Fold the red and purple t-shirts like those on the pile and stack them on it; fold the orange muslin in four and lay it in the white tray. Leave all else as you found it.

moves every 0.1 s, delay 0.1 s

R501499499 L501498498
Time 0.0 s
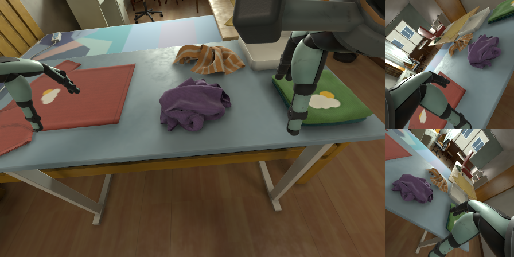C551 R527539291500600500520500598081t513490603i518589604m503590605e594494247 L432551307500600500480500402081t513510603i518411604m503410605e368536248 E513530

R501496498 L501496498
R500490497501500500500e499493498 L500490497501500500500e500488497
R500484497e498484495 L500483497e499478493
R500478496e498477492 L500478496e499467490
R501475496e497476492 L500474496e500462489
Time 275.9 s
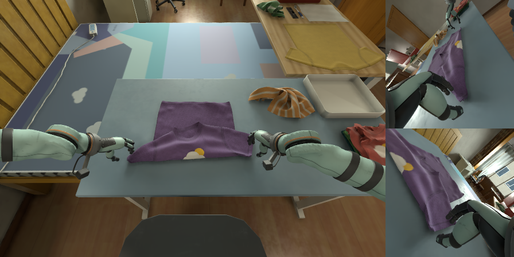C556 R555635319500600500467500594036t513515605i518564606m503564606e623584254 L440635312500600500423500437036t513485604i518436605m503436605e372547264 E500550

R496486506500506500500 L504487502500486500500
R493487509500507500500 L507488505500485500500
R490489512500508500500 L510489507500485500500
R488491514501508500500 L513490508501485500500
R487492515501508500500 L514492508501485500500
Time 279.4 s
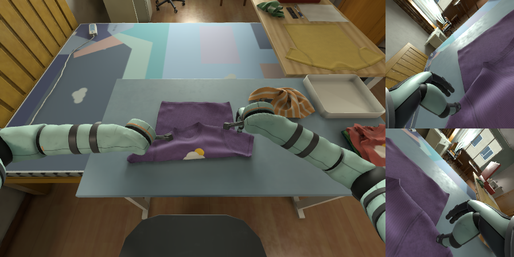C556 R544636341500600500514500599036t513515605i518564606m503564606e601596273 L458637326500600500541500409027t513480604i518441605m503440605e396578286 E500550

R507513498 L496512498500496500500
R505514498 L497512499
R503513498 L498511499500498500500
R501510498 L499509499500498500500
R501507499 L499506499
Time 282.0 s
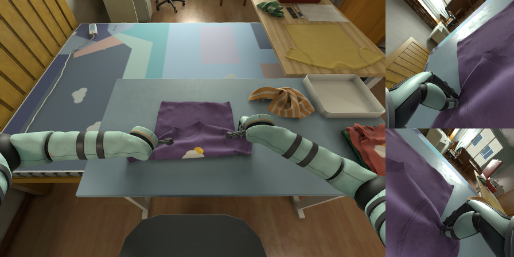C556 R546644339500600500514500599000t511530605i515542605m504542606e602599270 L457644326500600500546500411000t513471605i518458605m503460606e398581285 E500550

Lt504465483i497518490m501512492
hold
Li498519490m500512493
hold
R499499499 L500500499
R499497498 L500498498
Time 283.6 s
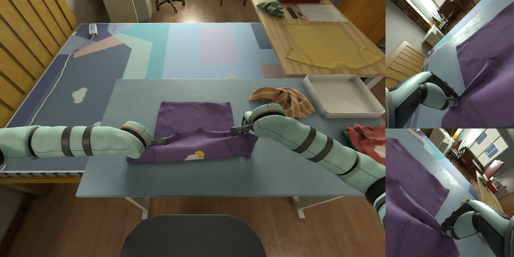C556 R546632334500600495511505599000t511532605i518539604m502541605e606594271 L457635321500600495537495407000t513469605i518457605m504460606e394575285 E500550

hold
hold
Rt506532484
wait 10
R500494496 L500495497500502500500
R500489493501498500500 L500491494500504500500
R501484489501497500500 L501487491500505499500
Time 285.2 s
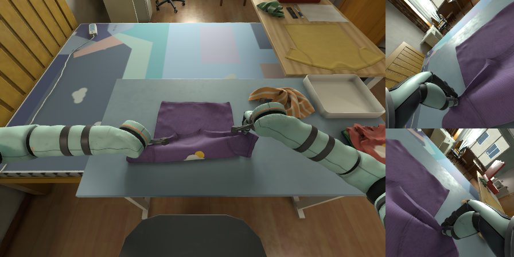C556 R546630333499600495510505599000t511532605i518539604m502541606e607593271 L457634321500600495535495406000t513469605i518457605m504460606e393574284 E500550

R502481484500496500500 L501484489500507499500
R502481480500495500500 L502484486500510500500
R503482477501495500500 L502485483500511500500e491488497
R503487475500494500500 L502489480499512499500
R504492473499493500500 L503494478498513499500
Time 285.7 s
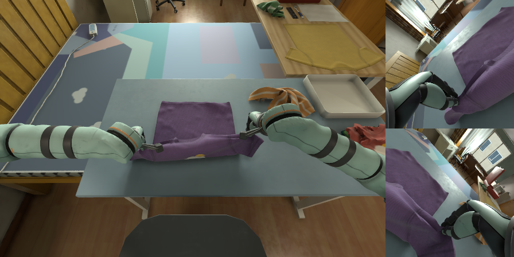C556 R547621324500600497501503600000t511532605i518539604m502541606e614589266 L457627314500600495519495402000t513469605i518457605m504460606e388569282 E500550

R504495471498493500500 L503496476497514499500
R505497471498493500500 L503497475497513499500
R504499476498494500500 L503498480498511499500
R503499482498495500500 L504499485498509499500e496505492
R502499486498496501500 L510499486498509498500e500546473
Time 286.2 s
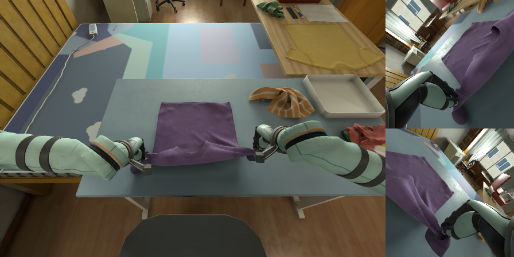C556 R550620310500600494489506599000t511532605i518539604m502541606e620585259 L459625303500600491495491401000t513469605i518457605m504460606e384569278 E500550

R502500487498497500500 L504499489498507499500e505583444
R501502487499497500500e502503490 L496501491499503500500e512577439
R500503489499497500500e495518482 L495503492499502500500e517554451
R499504491499497500500e479545471 L498504492499502500500e521542460
R499504493500497501500e455570458 L500504493500503500500e524537464
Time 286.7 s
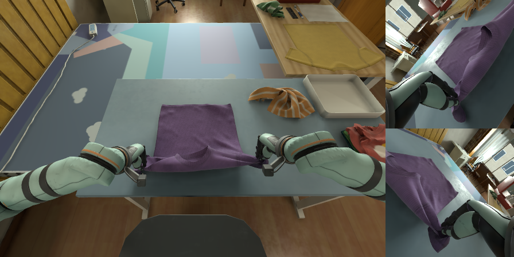C556 R550621304500600492482508598000t511532605i518539604m502541606e618594249 L460626297501599487485487402000t513468605i518457605m504460606e391602252 E500550

R500503494501498500500e424581449 L501504493500503500500e528534465
R504510487499498499500e410568445 L500506490499503500500e525527466
R506520480497497499500e445532451 L500511486498506500500e513514472
R504524479497495499500e487505463 L501516485497508500500e499502480
R502524483497494500500i496481489 L502517486496507499500
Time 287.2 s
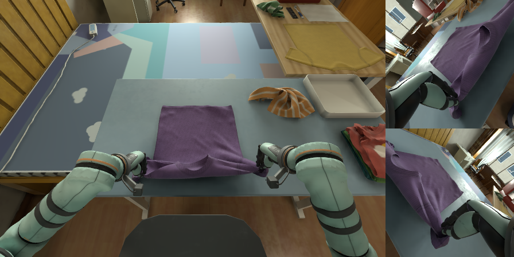C556 R552628297499599489476510597000t511532605i518539604m502541606e591619224 L461631292500599484477485404000t513468605i518457605m504460606e400613236 E500550

R502524487497495500500 L502517489496506499500
R502522489497495500500 L501516491496506499500
R501518492497496501500 L500514493496505499500
R500513495498497501500 L500510495497503499500
R500508496499498500500 L500507497
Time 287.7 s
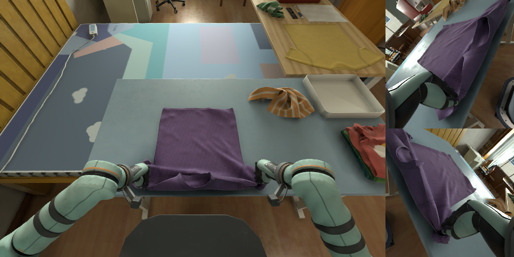C556 R553640291500599483468516593000t511532605i518539604m502541606e593617215 L461640287500597477466478408000t513468605i518457605m504460606e396611232 E500550

R500503498 L500502498
hold
hold
hold
hold
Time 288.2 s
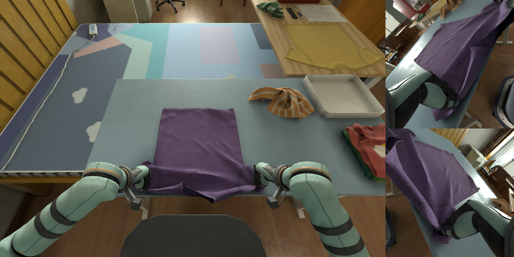C556 R552642291500599483466516593000t511532605i518539604m502541606e593616215 L461642286500597476466477409000t513468605i518457605m504460606e396611232 E500550

hold
R500498500
hold
hold
hold
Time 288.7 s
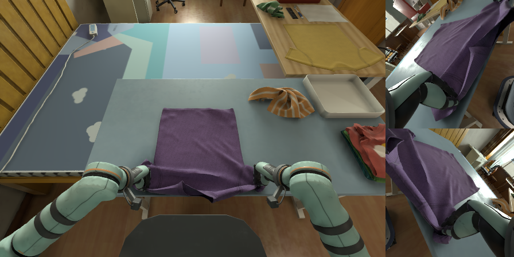C556 R552642291500599483466516593000t511532605i518539604m502541606e593617215 L461642286500597476466478409000t513468605i518457605m504460606e396611232 E500550

hold
hold
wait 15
R500499498499499500500t505530485i496482490 L500499498499501500500t503468484m501511494
R500499496498498501500t504518492i498494497m501499498 L500499496498502500500t502480491i499508496m500501497
R500499495t502495499i500513501m501514500 L499499495498502500500t500504498i500489500m500482501
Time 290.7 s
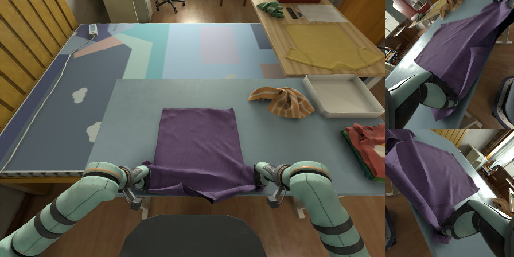C556 R552642290500598482465517592000t511532605i518539604m502541606e593616215 L461642286500597475465477409000t513468605i518457605m503460606e396611232 E500550

R500499495499499500500t502481500i501526501m500525501 L499499495498501499500t500518499i500481500m500478500
R500499495498498500500t503477500i500524500m501520500 L500499495497501499500t499523500i499478500m501475500
R500499495498498500500i500519499m501513499 L500499495497502500500t499519501i499482500m500485499
R500499495498499500500t500492500i499508500m501506499 L500499496498502500500t500508500i499491500m500493499
R500499495498499501500i500503500 L500498496498501499500i500497500
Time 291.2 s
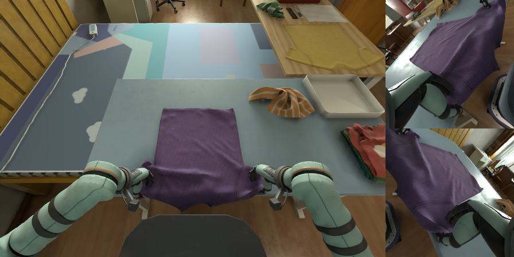C556 R552642288500598479463520591040t513512604i518565605m503564605e594616215 L461642284499596471462473412041t512487605i518434605m504434606e395610232 E500550

R500499495498498501500 L500498495498501499500
R500499495498498500500 L499499495498502500500
R500498495498498500500 L499499496498502500500
R500498496498499500500 L499499496498501499500
R500499497
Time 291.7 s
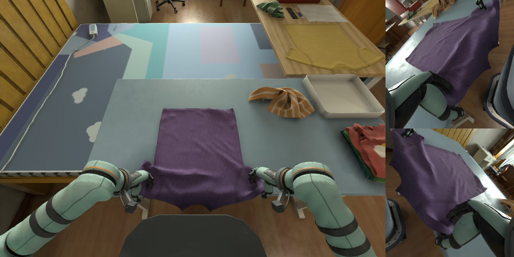C556 R552642286500597475460523589042t513512605i518567605m503566605e596615215 L461642282500594467459470414042t513488604i518433606m503433605e393609232 E500550

L500499498499500500500
hold
hold
hold
hold
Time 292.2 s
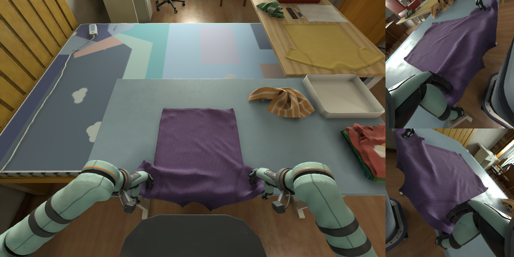C556 R552642285500597474460524589042t513512605i518567605m503567605e596615214 L461642281500594466459469414042t513488604i518433606m503433605e393609232 E500550

hold
hold
hold
hold
hold
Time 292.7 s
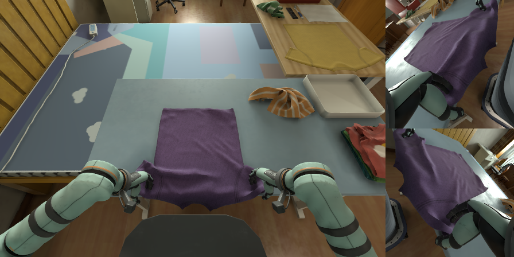C556 R552642285500597474460524589042t513512605i518567605m503567605e596615215 L461642281500594466459469414042t513488604i518433606m503433605e393609232 E500550

hold
hold
hold
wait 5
R502493500500499500500t500503500i500498500m500498500 L498493501501501500500t500497500i500503500m500502500
R503487500501498501500t500505500m500499500e504498504 L496487502501502500500t500496500m500501500
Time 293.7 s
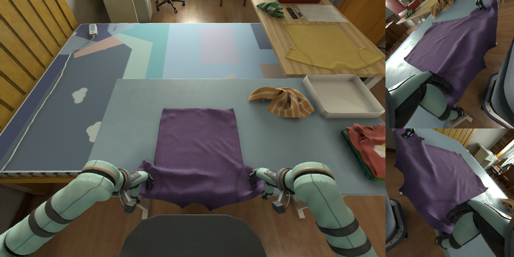C556 R553642285500597474460524588042t513512605i518567605m503566605e597615215 L461642281500594466459469414042t513488604i518433606m503433605e393609233 E500550

R504482502502497501500t500512498i500493499m500496499e507497506 L495482505501503499500t501488498i500508499m500504499
R505478505503496501500t500503500i500498500m500499500e511496512 L493478509503504499500t500497500i500502500m500501500
R505476512504493501500t500499500m500499500e513495519 L491476515506506498500t500501500m500502500
R504476520505491501500 L490476521508509498500
R503477527506490502500t500497500 L491477528509510498500
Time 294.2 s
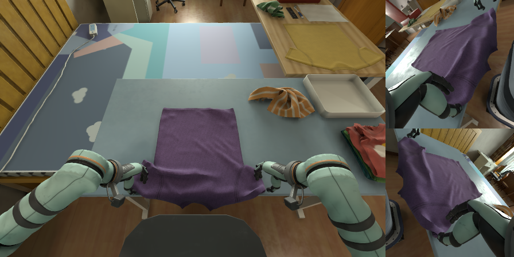C556 R555631290500598480451518585034t513517604i518563605m503564605e602612224 L457631287499596473451476416033t513483604i518438605m503436605e387603239 E500550

R502481532507490502500 L492481532509510497500i500499500e497494514
R502486534507490502500 L494485534510510497500e502499512
R501490533507490502500 L497490534509510498500e504500513
R500494532505490501500 L500495533507510499500e507500518
R498497532504490500500 L502497533505510499500e509501522
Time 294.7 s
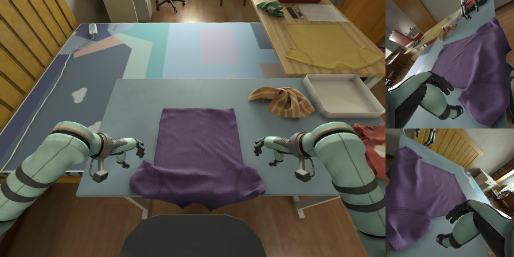C556 R556624308500600491435506576036t513515604i518563605m503564605e603611240 L454624306500599489434491425036t513485604i518436606m503437605e388601247 E500550

R497499532503490500500 L503499534503510499500e511501525
R496498533503490501500 L505499535503510499500
R495498533503490501500e488498530 L506498536504510499500
R494498532503490500500e486498531 L507498535504509500500
R493498532503491500500e486496531 L508499534503509500500
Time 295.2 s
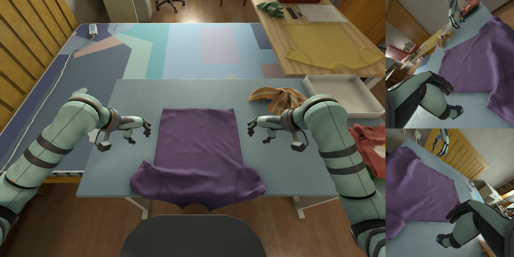C556 R553624326500600496421503562036t513515604i518563605m503564605e598609257 L456624326500600495421497439036t513485604i518436606m503437605e395601262 E500550

R493498533503491500500e486494530 L508498534503510499500
R493498532503490500500 L508498534504510499500
R493499531503490500500 L508499533503509500500
R492501531502492501500 L509501532502508500500
R492504531501493500500 L510505532501507500500
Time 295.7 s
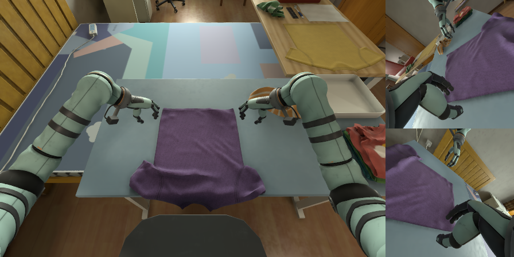C556 R549624345500600499411500546036t513515604i518563605m503564605e591604273 L460624345500600499411499454036t513485604i518436606m503437605e405597277 E500550

R491509531501493500500 L511510531501507500500
R491513530501493500500 L511513529501507500500
R491514527501494499500 L511514526501506500500
R492513522501495499500 L510513522501505501500
R494509516501497500500 L508510516501504501500
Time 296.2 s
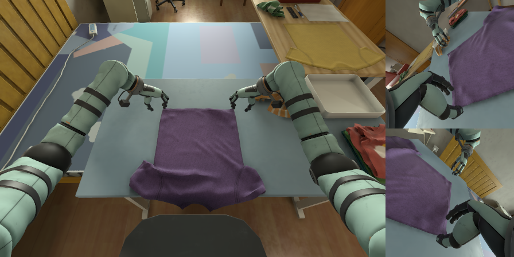C556 R544631361500600499406500534036t513515604i518563605m503564605e580597286 L466631361501600499406500466036t513485604i518436606m503437605e419592289 E500550

R496506511501498500500 L506506510
R498502505 L503502504501501500500
hold
hold
hold
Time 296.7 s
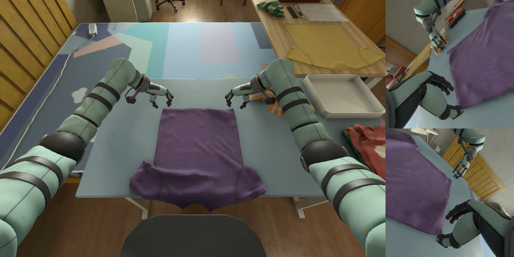C556 R543633365500600500405500531036t513515604i518563605m503564605e577595289 L468634365500600500405500470036t513485604i518436606m503437605e423591291 E500550

hold
hold
R500501499 L500501499
R500504499500499500500 L500504499
R499506498 L501506498500501500500
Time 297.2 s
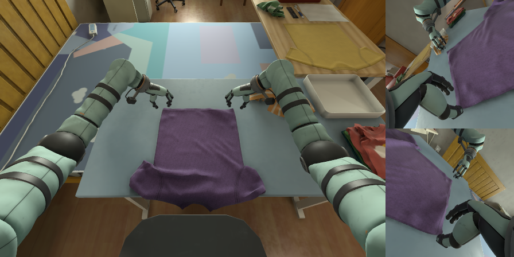C556 R543635366500600500405500531036t513515604i518563605m503564605e577595289 L468635366500600500405500470036t513485604i518436606m503437605e423591291 E500550

R499509498501499500500 L501509498
R500512498 L500512499500501500500
R500513498500499500500 L500513500
R500512498 L501511499501502500500
R500510499500499500500 L501510499
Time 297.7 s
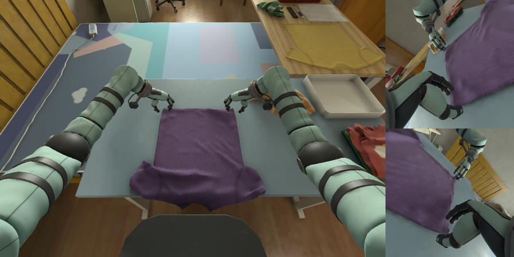C556 R543642365500600500404500529036t513515604i518563605m503564605e575596289 L468642366500600500404500472036t513485604i518436606m503437605e426592292 E500550

R500507499 L500507499
R500504498500499500500 L500504499
R500501498
hold
hold
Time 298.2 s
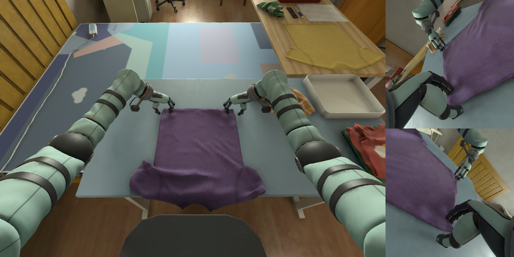C556 R543645365499600500404499528036t513515604i518564605m503564605e574595289 L469644366500600501404500473035t513485604i518437605m503437605e428592292 E500550

R499499499t500503500i500497500m500498500 Lt500498500i500503500m500502500
R498499499t500505500i500495500m500495500 L501500499t500495500i500505500m500504500
R498499499 Li500505500
R498499499t500504500i500495500m500496500 L501499499t500496500i500506500m500504500
Rt500504500i500495500m500496500 L501499499t500496500i500506500m500504500
R499499500i500495500m500496500 L501500499i500506500m500504501
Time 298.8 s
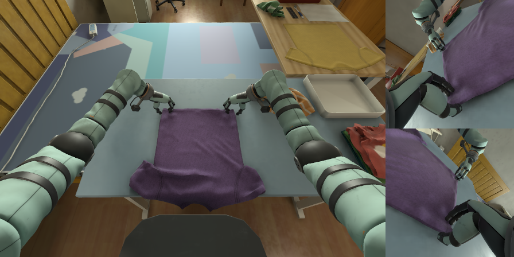C556 R542645366499600500404499528026t513520604i518558605m503559605e573595290 L469644366500600501404501473026t513480604i518442606m503441605e428592292 E500550

R498499499t500504500i500495500m500496500 L501500498t500496500i500506500m500504501
R498499499t500504500i500495500m500496500 L501500498t500496500i500506499m500504500
Rt500504500i500495500m500496500 L501500499i500506500m500505500
R499499499t500504500i500494500m500496501 L501500499t500496500i500506500m500505500
R498499499t500504500i500494500m500496501 L501499499t499496500i500505500m500505500
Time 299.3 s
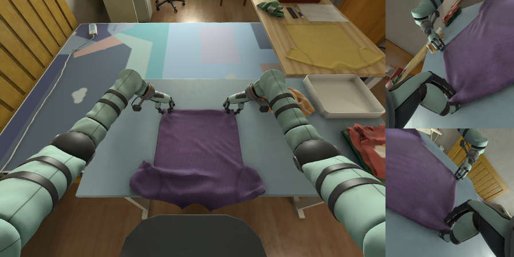C556 R541645366499600500404499528014t513525604i518552606m503553605e573595290 L470644366500600501404501473014t513475604i518449606m503448605e429592293 E500550

Rt500504500i500494500m500495500 L501500499t499496500i500507500m500505500
Rt500504500i500493500m500495500 Lt500495500i500507499m500505500
R500499499t499505500i500493499m500494500 Lt500495500i500507499m500505500
Rt499505500i500492498m500495500 Lt500495500i500507498m500505500
Rt500505500i500493498m500494500 Lt500494500m500505500
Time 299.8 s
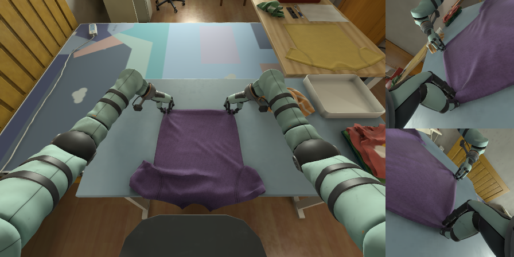C556 R541644366499600500404499528002t513530605i518544606m503546606e573595290 L471644367500600500404501473003t512471605i518456606m503455605e429591293 E500550

Rt500506499m500494499 Lt500493499m500506500
Rt500508499m500494499 Lt501497499i499503499m500506499
Rt501510497i498494498m500497498 Lt502484495i498510496m501505497
Rt502522492i497486494m501493496 Lt503473489i497517492m501508495
R500500499t504532485i496479490m501489494 Lt505465483i496523488m501510494
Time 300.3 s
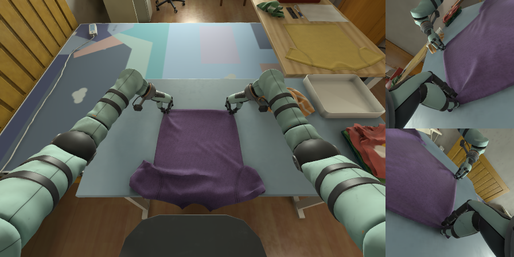C556 R541644366499600500404499528000t512532605i518542606m503542606e573595290 L471644367500600501404500473000t512470606i518457606m504458606e429591293 E500550

Rt505533483i496478488m501488494 Lm501511494
hold
Ri496480489
hold
hold
R500498501501501500500 L499499501
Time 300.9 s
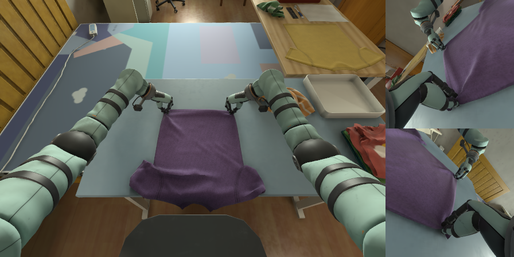C556 R541644366499600500404499528000t512533605i518541605m505541606e573595291 L471644367500600501404500473000t512470606i518458605m501458606e429591293 E500550

R500497503502501500500 L500498503501499500500t505465483
R499496505503502500500 L501496505503498500500
R499494507504503500500t505532483 L502494507504497500500
R499494509505503500500 L501494508505497500500
R500495511506504500500 L501495509506496500500
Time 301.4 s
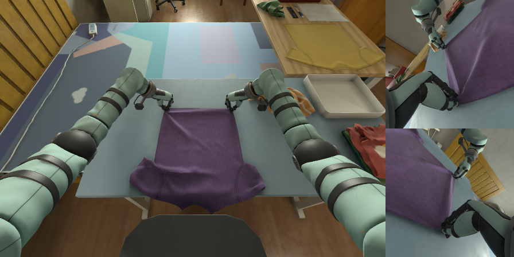C556 R540643370500600506405498532000t512533605i518541605m505541606e572595290 L471643370500600506405502469000t512470606i518458605m501458606e430591293 E500550

R500496511506505500500 L500496511507495499500
R500497512507505500500 L500497511507496499500i496522488
R499498512507504501500 L500498511507496499500
R499498512507504501500 L500498511507495499500
R500498511506504501500 L500498510506495499500
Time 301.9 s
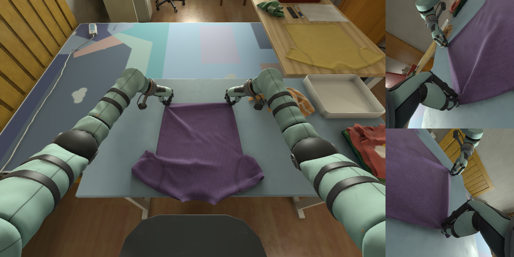C556 R540642378500598518408493539000t511533605i518540605m505541606e571594291 L471642377500598518408507461000t511470606i518459605m501458606e431591293 E500550

R500498509506504500500 L500498509505496500500
R500498506505503500500 L500498507504498500500
R500498503503502500500 L500498504503499500500
R500498501 L500498501502499500500
hold
